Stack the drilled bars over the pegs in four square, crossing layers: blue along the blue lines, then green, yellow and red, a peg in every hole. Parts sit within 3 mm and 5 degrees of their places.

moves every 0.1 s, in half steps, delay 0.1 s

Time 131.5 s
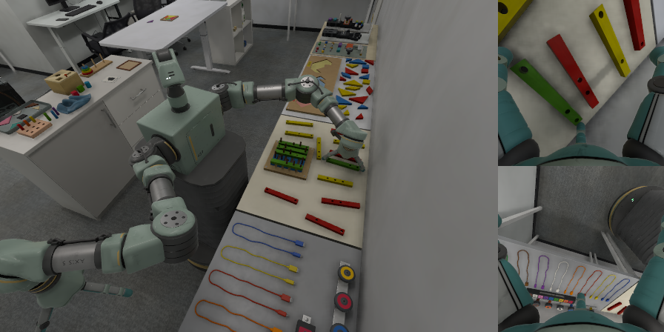C549 R387657284500600500550500587142t500392627i596555629m404555629e452613304 L602698437523586545538449577142t500601634i587449634m412449634e551629468

L498498501t500490507i492505507m507504506
Lt500486509i489506509m510506508
L497498499t500487509i490506508
Lt500489507i495503504
L496498500t500492504i500499499m500499500
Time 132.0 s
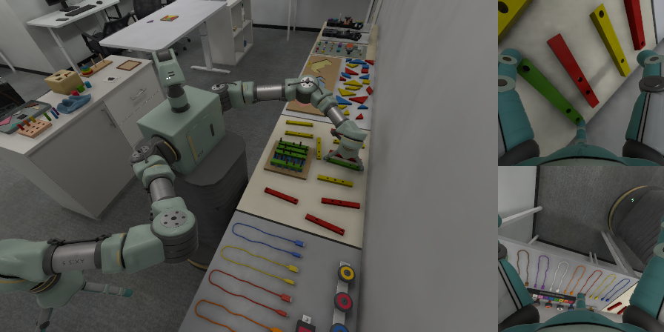C549 R387657284500600500550500587142t500392627i596555629m404555629e452613304 L601698437523586545538450577142t500586644i581455640m418454640e551629468

Lt500492502
Lt500503498i492503504m507503504
L498498501t500502499i487506507m512506506
Lt500499500i484508508m516508507
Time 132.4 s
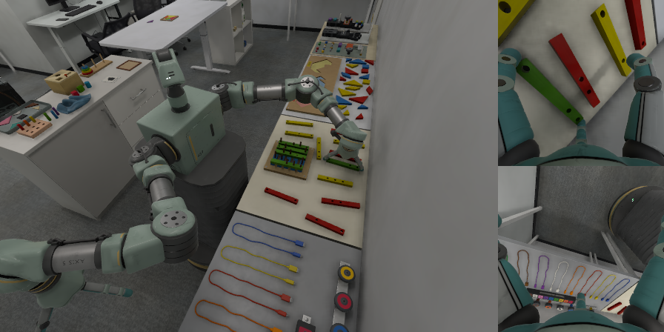C549 R387657284500600500550500587142t500392627i596555629m404555629e452613304 L601698437523586545538450577142t500583645i581455640m418454640e551629468

Lt500497501i485507507
hold
Lt500499500
Lm514503506
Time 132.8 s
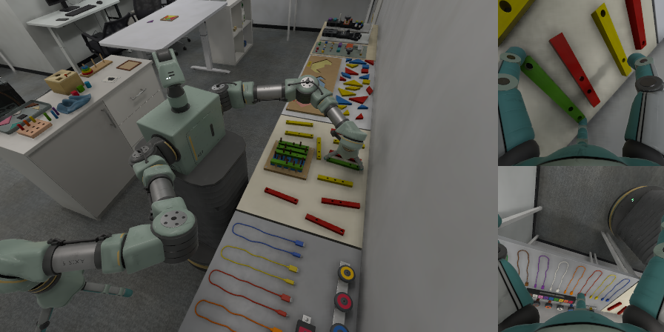C549 R387657284500600500550500587142t500392627i596555629m404555629e452613304 L601698436523586545538450577142t500581646i580459642m420459641e551629468

L499488503
L499472503
L497444502500502500500
L495416503500506500500
